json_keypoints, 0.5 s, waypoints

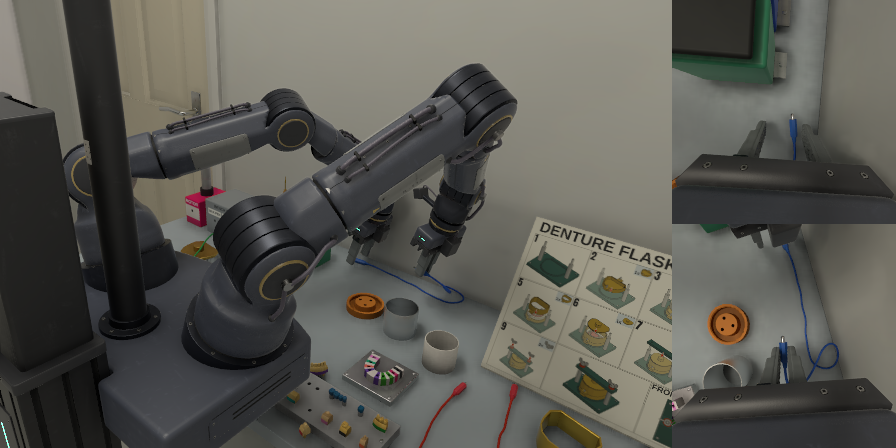R 547 -195 90, 6 28 -96, 98 -20 0, 10. L 589 7 33, 0 30 -95, 100 -1 0, 50. Base. Camera -364 -641 647, 72 55 -42, 62 -78 5
{"right": {"points": [540.1, -229.3, 205.3, 532.5, -192.2, 90.4, 561.6, -198.2, 90.4]}, "left": {"points": [589.2, -28.8, 147.0, 624.5, 6.7, 32.5, 554.5, 7.4, 32.6]}, "base": [0.0, 0.0, 0.000]}

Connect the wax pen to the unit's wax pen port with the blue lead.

{"right": {"points": [540.0, -229.3, 205.3, 537.3, -193.0, 90.5, 556.9, -197.3, 90.4]}, "left": {"points": [588.8, -29.2, 126.6, 624.1, 6.2, 12.0, 554.1, 6.8, 12.0]}, "base": [0.1, -0.1, 0.000]}
